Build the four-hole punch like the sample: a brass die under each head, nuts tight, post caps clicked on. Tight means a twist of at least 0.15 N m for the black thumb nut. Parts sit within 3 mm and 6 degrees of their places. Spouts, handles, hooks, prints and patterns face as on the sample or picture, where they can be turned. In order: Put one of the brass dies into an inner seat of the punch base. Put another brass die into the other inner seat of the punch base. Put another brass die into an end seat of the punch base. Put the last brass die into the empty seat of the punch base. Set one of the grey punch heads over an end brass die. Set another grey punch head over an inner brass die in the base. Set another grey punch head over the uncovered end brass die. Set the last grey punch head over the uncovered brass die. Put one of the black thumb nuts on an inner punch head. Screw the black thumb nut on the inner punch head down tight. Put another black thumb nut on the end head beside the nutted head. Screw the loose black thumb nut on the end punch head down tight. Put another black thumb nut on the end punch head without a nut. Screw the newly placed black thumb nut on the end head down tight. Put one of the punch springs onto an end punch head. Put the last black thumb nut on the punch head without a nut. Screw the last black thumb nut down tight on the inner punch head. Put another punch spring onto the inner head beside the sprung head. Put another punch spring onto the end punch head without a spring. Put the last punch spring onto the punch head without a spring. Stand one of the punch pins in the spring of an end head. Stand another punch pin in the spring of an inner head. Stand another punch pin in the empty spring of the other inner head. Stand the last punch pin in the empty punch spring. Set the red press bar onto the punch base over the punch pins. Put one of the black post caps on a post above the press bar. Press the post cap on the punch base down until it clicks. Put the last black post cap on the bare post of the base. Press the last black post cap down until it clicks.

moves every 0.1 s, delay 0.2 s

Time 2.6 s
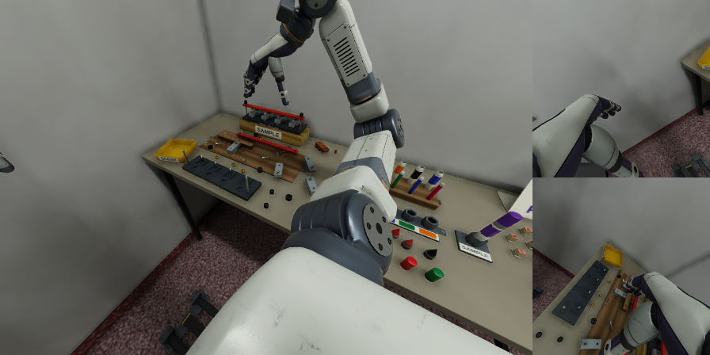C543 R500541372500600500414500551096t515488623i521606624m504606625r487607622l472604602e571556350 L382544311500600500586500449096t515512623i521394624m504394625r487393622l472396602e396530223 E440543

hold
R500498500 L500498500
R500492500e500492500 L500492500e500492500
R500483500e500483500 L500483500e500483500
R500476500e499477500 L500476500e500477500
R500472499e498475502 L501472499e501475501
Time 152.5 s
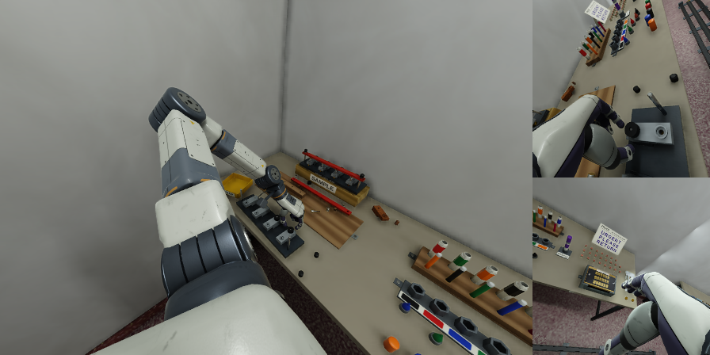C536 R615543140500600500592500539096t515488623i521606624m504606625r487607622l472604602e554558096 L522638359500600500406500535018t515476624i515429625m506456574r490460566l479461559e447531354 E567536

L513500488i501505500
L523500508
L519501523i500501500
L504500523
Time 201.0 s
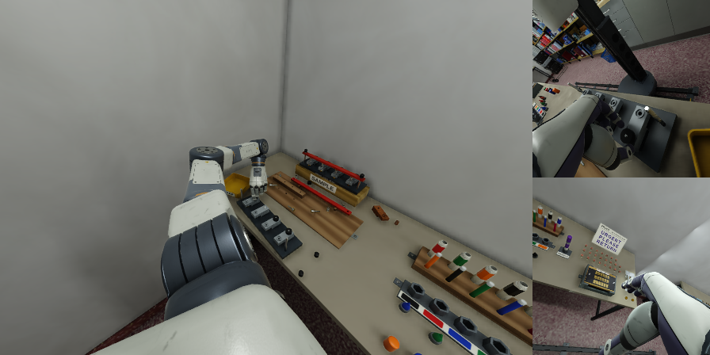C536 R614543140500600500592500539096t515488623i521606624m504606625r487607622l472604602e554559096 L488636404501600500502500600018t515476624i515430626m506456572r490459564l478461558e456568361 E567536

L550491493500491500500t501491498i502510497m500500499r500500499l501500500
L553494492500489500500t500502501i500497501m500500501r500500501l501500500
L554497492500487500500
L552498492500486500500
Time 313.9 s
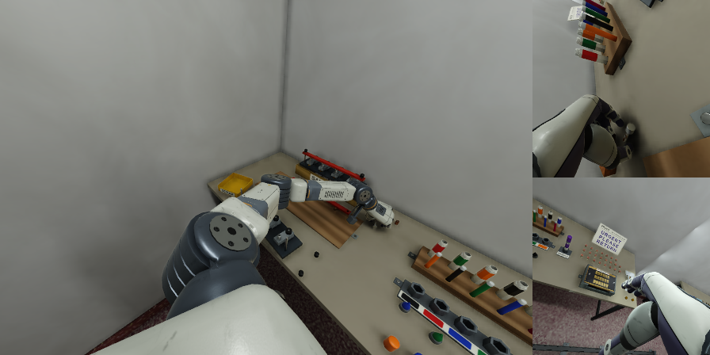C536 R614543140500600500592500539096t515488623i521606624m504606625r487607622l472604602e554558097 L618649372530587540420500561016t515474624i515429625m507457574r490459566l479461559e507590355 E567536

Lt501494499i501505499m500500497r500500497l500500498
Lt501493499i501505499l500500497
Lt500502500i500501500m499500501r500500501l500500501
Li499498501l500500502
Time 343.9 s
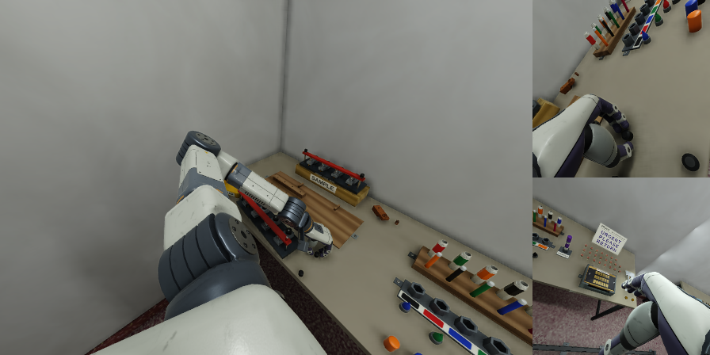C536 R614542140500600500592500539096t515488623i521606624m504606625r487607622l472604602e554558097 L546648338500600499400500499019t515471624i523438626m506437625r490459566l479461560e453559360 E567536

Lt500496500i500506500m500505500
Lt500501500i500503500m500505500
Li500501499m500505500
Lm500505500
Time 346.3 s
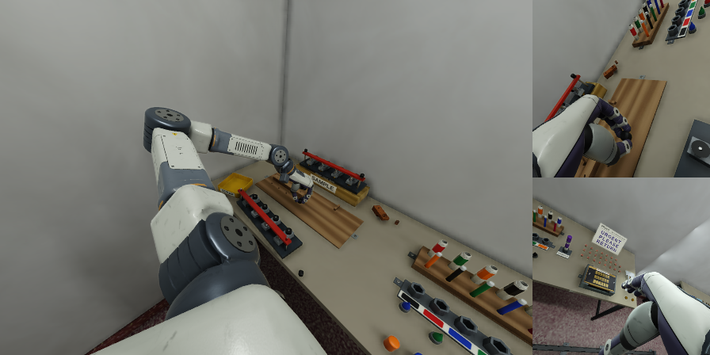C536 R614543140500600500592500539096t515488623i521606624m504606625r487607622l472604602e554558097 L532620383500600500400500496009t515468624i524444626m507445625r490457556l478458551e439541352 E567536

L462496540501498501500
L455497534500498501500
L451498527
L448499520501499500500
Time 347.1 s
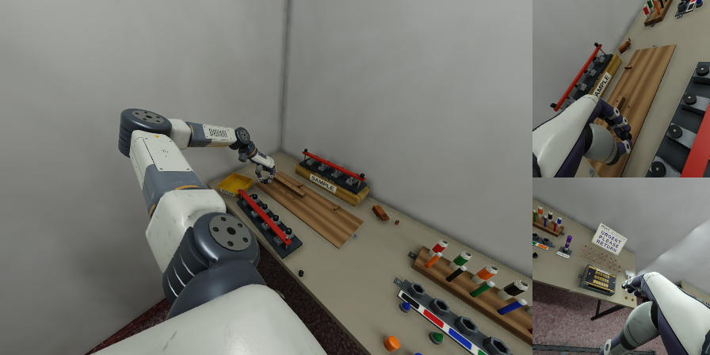C536 R614542140500600500592500539096t515488623i521606624m504606625r487607622l472604602e554558097 L494618407500600500400500492009t515468624i524444626m507445625r490457556l478458551e429540345 E567536

L453507499500499501500e481510484
L465509498e486511488
L478509498
L490507499
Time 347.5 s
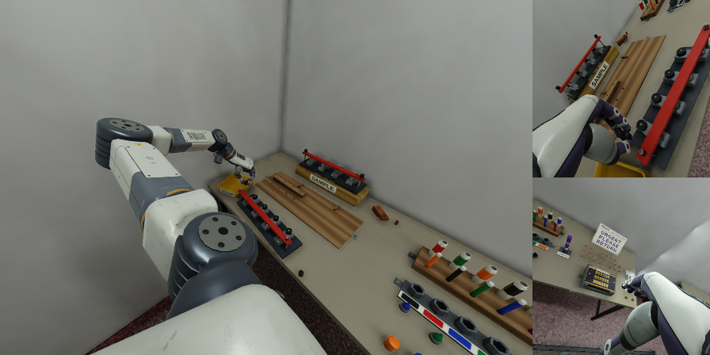C536 R614543140500600500592500539096t515488623i521606624m504606625r487607622l472604602e555559097 L475621407500600501400500491009t515468624i524444626m507445625r490457556l478458551e421544338 E567536

L497504500499500500500
hold
hold
hold
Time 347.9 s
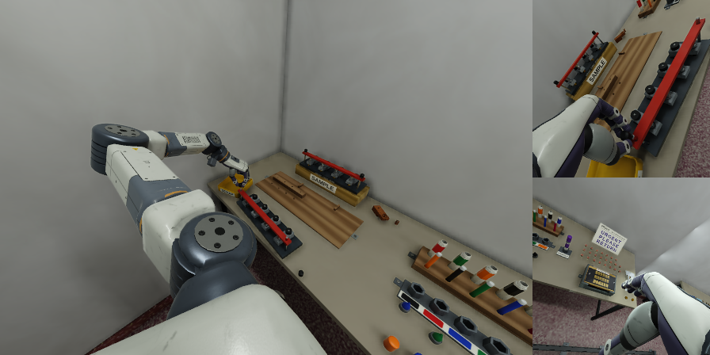C536 R614543140500600500592500539096t515488623i521606624m504606625r487607622l472604602e554558097 L472623406500600500400500491009t515468624i524444626m507445625r490457556l478458551e420545338 E567536

hold
L500501499500500499500
L500504498500500498500
L500505497499500498500e497508498
L500506497499500498500e497509498
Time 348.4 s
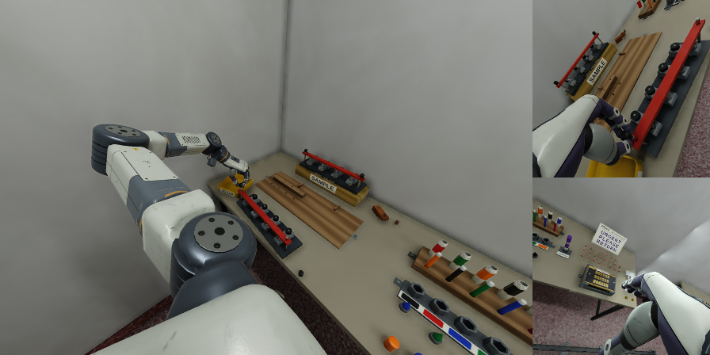C536 R614543140500600500592500539096t515488623i521606624m504606625r487607622l472604602e554558097 L472623406502600500400502491009t515468624i524444626m507445625r490457556l478458551e420546337 E567536

L500505499e498508499
L500506500e499506500
L500506500e500505501
L500506500
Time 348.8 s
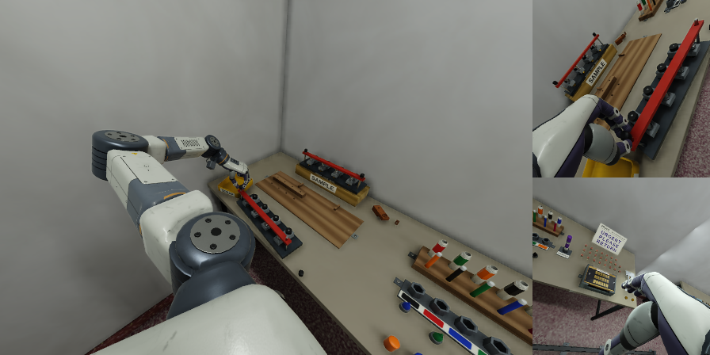C536 R614543140500600500592500539096t515488623i521606624m504606625r487607622l472604602e554558097 L472626405503600499401503491009t515468624i524444626m507445625r490457556l478458551e419549337 E567536

L500506500
L500505500
hold
hold
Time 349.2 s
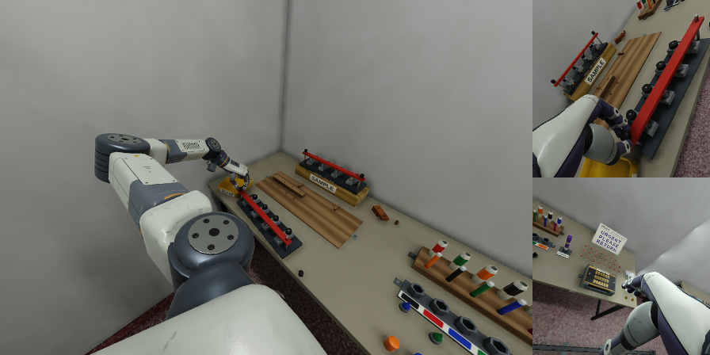C536 R614543140500600500592500539096t515488623i521606624m504606625r487607622l472604602e554559097 L472628406504600499401503490008t515468624i524444626m507445625r490457556l478458551e419550337 E567536

hold
L500501501500500500500
hold
L499501500
hold
L500501501
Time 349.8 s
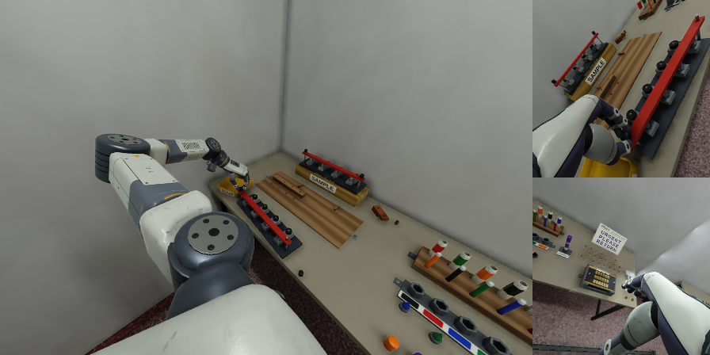C536 R614543140500600500592500539096t515488623i521606624m504606625r487607622l472604602e554559097 L472627406504600499401504490008t515468624i524444626m507445625r490457556l478458551e419550337 E567536

R499500500
L500500500
Lt502487496i498510496m499504498
L500501500t501489497i498508497m499503499
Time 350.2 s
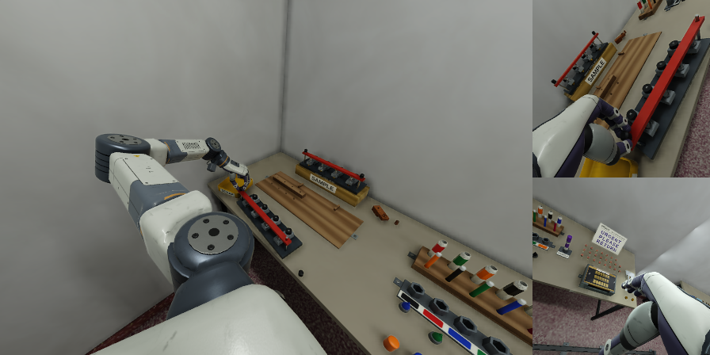C536 R614543140500600500592500539096t515488623i521606624m504606625r487607622l472604602e554559097 L472627406504600499401504490008t515468624i524444626m507445625r490457556l478458551e419550337 E567536

L500502500t500496499i499503499m500501500
L500503499t500501500i500499500m501499500
Lt500503500i500497500m501497500
L500503500t500505500i500495500m500495500
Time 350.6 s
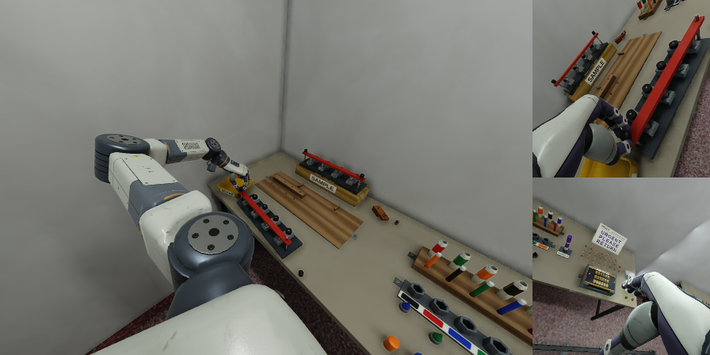C536 R614543140500600500592500539096t515488623i521606624m504606625r487607622l472604602e554559097 L472628406504600499401504490010t515469624i524444626m506445625r490457556l478458551e419550337 E567536

Lt500507500i500489500m500489500r500501502l500501501
Lt500504500i500491500m500490500r500502506l501502505
Lt500499500i500495500m500494500r500501505l500501504
Li500500499m500499500r500501503l500501503
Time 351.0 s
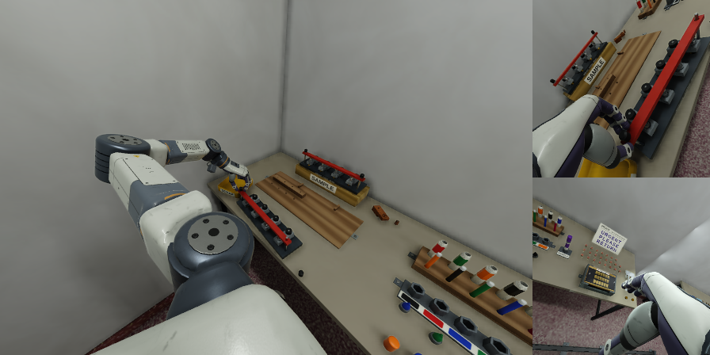C536 R614543140500600500592500539096t515488623i521606624m504606625r487607622l472604602e554559096 L472628405504600499401503490026t515475624i524434626m507435625r490458558l478460553e419550337 E567536

Lr500502503l500500502
L500499500i500501500r500502503
L500495500r500501503l501500502
L499490500
L499487500r500499502l500500502
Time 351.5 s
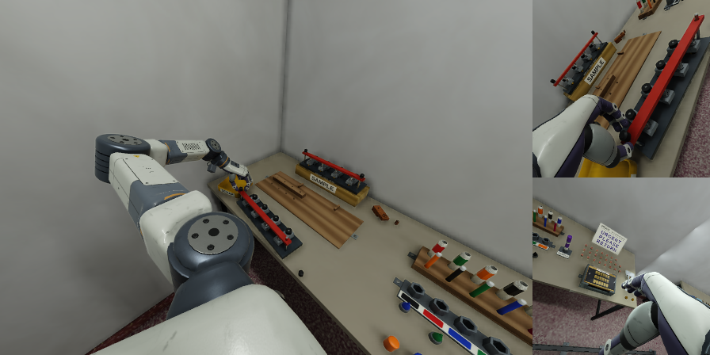C536 R614543140500600500592500539096t515488623i521606624m504606625r487607622l472604602e554559096 L472628405504600499401503490024t515473624i524434625m507434625r490461564l478460557e419550337 E567536

L501486500l500500502
L505491500500500501500
L509496501500500502500
L512500501500500503500
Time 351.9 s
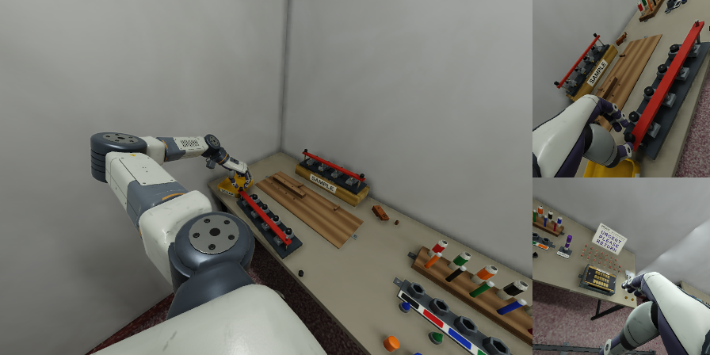C536 R614543140500600500592500539096t515488623i521606624m504606625r487607622l472604602e554559097 L473623406503600499401503490024t515473624i524434626m507434625r490460566l478460559e418548336 E567536

L512500502
L508502501501500501500
L503504500
L500506500
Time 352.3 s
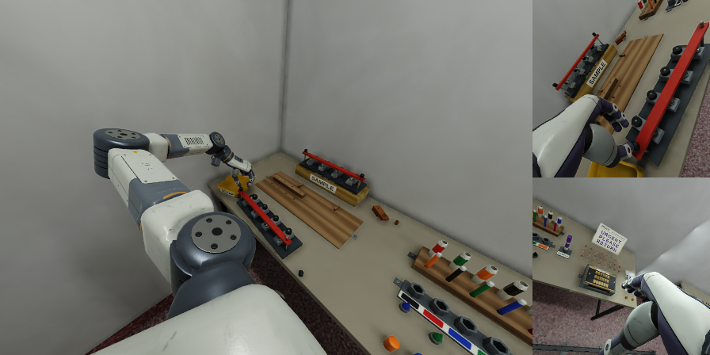C536 R614543140500600500592500539096t515488623i521606624m504606625r487607622l472604602e554559096 L477622406500600499400500490024t515473624i524434626m507434625r490460566l478460559e420547338 E567536

L499508500
L499511500
L500514500
L500514501
